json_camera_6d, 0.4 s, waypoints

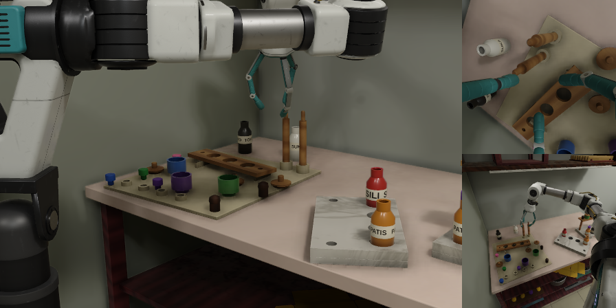R 112 -119 1524, 3 83 56, -63 45 -63, 60, tips 0 -36 199, 31 18 199, -31 18 200. Base. Camera 467, -3 -97 -26
{"arm": {"position": [0.112, -0.119, 1.524], "rotation": [0.776, 0.335, -0.534, -0.630, 0.449, -0.634], "gripper": 0.060, "thumb": [0.000, -0.036, 0.199], "index": [0.031, 0.018, 0.199], "middle": [-0.031, 0.018, 0.200]}, "base": [0.000, 0.000, 0.000]}

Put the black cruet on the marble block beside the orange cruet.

{"arm": {"position": [0.062, -0.161, 1.684], "rotation": [0.844, 0.291, -0.451, -0.535, 0.534, -0.655], "gripper": 0.060, "thumb": [0.000, -0.036, 0.200], "index": [0.031, 0.018, 0.200], "middle": [-0.031, 0.018, 0.200]}, "base": [0.000, 0.000, 0.000]}
